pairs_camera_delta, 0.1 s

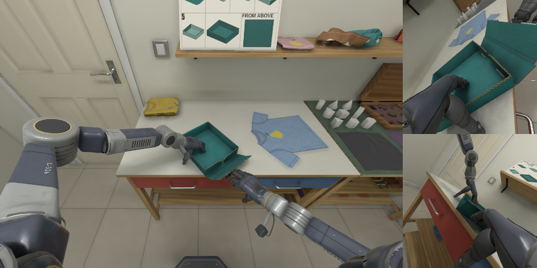R 145 226 656, -30 32 90, -54 -83 12, 96, tips 15 -12 123, 21 105 124, 4 107 125, -13 107 121, -28 101 104. L -35 110 770, 0 69 72, -79 44 -43, 96, tips 15 12 123, 21 -106 124, 4 -104 125, -12 -106 122, -28 -104 102. Base. Head 0 46. Camera 1445, 0 -70 -72

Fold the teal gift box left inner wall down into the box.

R: position x=-6 y=-6 z=+9 rotation rx=-0.1 ry=-0.4 rz=+0.4 grip=-1 thumb thumb_x=+0 thumb_y=+0 thumb_z=+0 index index_x=+0 index_y=+0 index_z=+0 middle middle_x=+0 middle_y=+2 middle_z=+0 ring ring_x=+0 ring_y=-1 ring_z=+0 little little_x=-1 little_y=+3 little_z=-2 | L: position x=-5 y=+11 z=+4 rotation rx=-2.2 ry=-1.3 rz=+1.5 grip=-10 thumb thumb_x=+0 thumb_y=+0 thumb_z=+0 index index_x=+0 index_y=+0 index_z=+0 middle middle_x=+0 middle_y=+16 middle_z=+2 ring ring_x=+0 ring_y=+1 ring_z=+0 little little_x=+0 little_y=+0 little_z=+0 | head pan=+0.0 tilt=-0.1
